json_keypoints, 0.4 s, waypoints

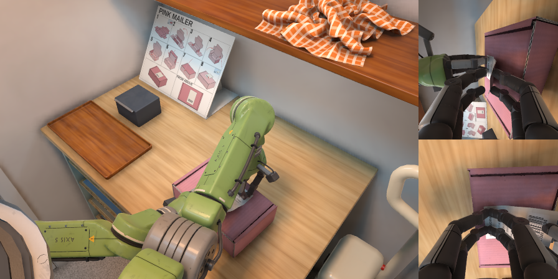R 574 -51 889, 1 -1 -100, -100 9 -1, 0, tips 18 -3 145, 18 6 145, -18 3 145, -18 -6 145. L 485 -36 917, 90 -8 -43, -42 4 -91, 9, tips 18 14 146, 18 -11 147, -18 -13 146, -18 11 146. Base. Camera 146 -325 1580, 51 48 -71, 68 -73 0
{"right": {"points": [573.5, -50.3, 1008.7, 584.3, -52.4, 888.8, 564.3, -50.6, 888.7], "thumb": [18.1, -3.1, 145.1], "index": [18.4, 5.9, 145.4], "middle": [-18.4, 3.2, 145.0], "ring": [-18.4, -6.0, 144.8]}, "left": {"points": [376.9, -26.3, 967.9, 478.9, -35.6, 903.7, 491.2, -36.8, 930.1], "thumb": [18.2, 13.9, 145.9], "index": [18.4, -11.3, 147.2], "middle": [-18.4, -12.9, 145.7], "ring": [-18.4, 11.4, 146.2]}, "base": [0.0, 0.0, 0.000]}

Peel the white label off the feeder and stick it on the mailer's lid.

{"right": {"points": [572.4, -51.2, 1000.0, 581.7, -53.0, 879.9, 561.8, -51.3, 880.0], "thumb": [18.1, 23.5, 128.5], "index": [18.4, -33.1, 118.4], "middle": [-18.4, -33.7, 118.5], "ring": [-18.4, 30.2, 119.4]}, "left": {"points": [377.6, -26.5, 967.7, 477.5, -35.6, 899.1, 493.9, -37.2, 934.0], "thumb": [18.2, 20.1, 146.9], "index": [18.4, -14.3, 147.2], "middle": [-18.4, -16.0, 145.7], "ring": [-18.4, 14.4, 146.2]}}
